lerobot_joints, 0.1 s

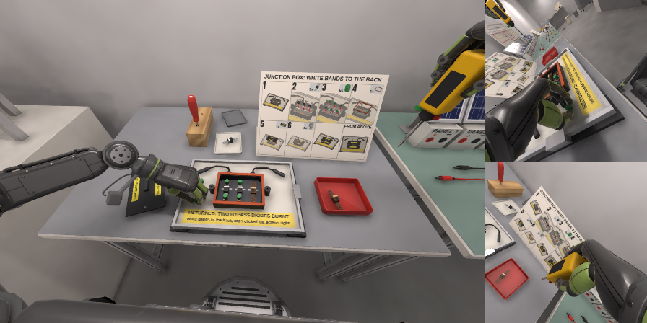R joints 119 69 -78 90 99 -93 5, 455 -379 331, 0 0 -100, 94 34 0, 36, tips 16 21 124, 21 72 126, 3 72 125, -13 67 121, -28 67 109. L joints 66 71 -79 120 114 -51 -55, 348 166 15, 1 -17 -99, -1 98 -17, 10, tips 15 -37 123, 25 -62 125, 6 -62 125, -10 -41 62, -22 -40 56. Torso joints 392. Base. Head 4 48. Camera 100 4 479, 66 4 -75, 7 -100 0
{"right_j1.pos": 119.5, "right_j2.pos": 69.3, "right_j3.pos": -77.9, "right_j4.pos": 89.9, "right_j5.pos": 99.0, "right_j6.pos": -92.6, "right_j7.pos": 5.0, "right_grip.pos": 37, "right_thumb_x.pos": 16.1, "right_thumb_y.pos": 20.7, "right_thumb_z.pos": 124.2, "right_index_x.pos": 21.2, "right_index_y.pos": 71.5, "right_index_z.pos": 125.7, "right_middle_x.pos": 3.4, "right_middle_y.pos": 71.8, "right_middle_z.pos": 125.2, "right_ring_x.pos": -12.6, "right_ring_y.pos": 67.1, "right_ring_z.pos": 121.4, "right_little_x.pos": -27.7, "right_little_y.pos": 67.3, "right_little_z.pos": 109.4, "left_j1.pos": 66.1, "left_j2.pos": 70.7, "left_j3.pos": -78.7, "left_j4.pos": 120.3, "left_j5.pos": 114.1, "left_j6.pos": -50.6, "left_j7.pos": -54.9, "left_grip.pos": 11, "left_thumb_x.pos": 15.5, "left_thumb_y.pos": -37.0, "left_thumb_z.pos": 122.6, "left_index_x.pos": 24.6, "left_index_y.pos": -62.1, "left_index_z.pos": 125.2, "left_middle_x.pos": 6.2, "left_middle_y.pos": -62.5, "left_middle_z.pos": 125.0, "left_ring_x.pos": -10.3, "left_ring_y.pos": -40.8, "left_ring_z.pos": 62.3, "left_little_x.pos": -21.6, "left_little_y.pos": -39.9, "left_little_z.pos": 56.1, "t1.pos": 392.3, "forward.pos": 0.0, "left.pos": 0.0, "turn_left.pos": 0.0, "pan.pos": 3.7, "tilt.pos": 48.3}

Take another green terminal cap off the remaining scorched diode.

{"right_j1.pos": 119.6, "right_j2.pos": 69.2, "right_j3.pos": -77.8, "right_j4.pos": 89.8, "right_j5.pos": 99.0, "right_j6.pos": -92.7, "right_j7.pos": 5.1, "right_grip.pos": 22, "right_thumb_x.pos": 18.1, "right_thumb_y.pos": 54.7, "right_thumb_z.pos": 112.3, "right_index_x.pos": 20.8, "right_index_y.pos": 52.0, "right_index_z.pos": 120.2, "right_middle_x.pos": 3.2, "right_middle_y.pos": 59.7, "right_middle_z.pos": 121.3, "right_ring_x.pos": -12.0, "right_ring_y.pos": 63.2, "right_ring_z.pos": 120.4, "right_little_x.pos": -27.6, "right_little_y.pos": 67.2, "right_little_z.pos": 109.4, "left_j1.pos": 65.9, "left_j2.pos": 70.8, "left_j3.pos": -78.8, "left_j4.pos": 120.3, "left_j5.pos": 114.0, "left_j6.pos": -50.5, "left_j7.pos": -55.1, "left_grip.pos": 28, "left_thumb_x.pos": 14.5, "left_thumb_y.pos": -24.0, "left_thumb_z.pos": 124.6, "left_index_x.pos": 23.6, "left_index_y.pos": -66.1, "left_index_z.pos": 125.2, "left_middle_x.pos": 6.4, "left_middle_y.pos": -66.1, "left_middle_z.pos": 125.2, "left_ring_x.pos": -10.3, "left_ring_y.pos": -40.2, "left_ring_z.pos": 64.9, "left_little_x.pos": -21.6, "left_little_y.pos": -39.9, "left_little_z.pos": 58.1, "t1.pos": 392.3, "forward.pos": 0.1, "left.pos": 0.2, "turn_left.pos": 0.0, "pan.pos": 3.9, "tilt.pos": 48.3}
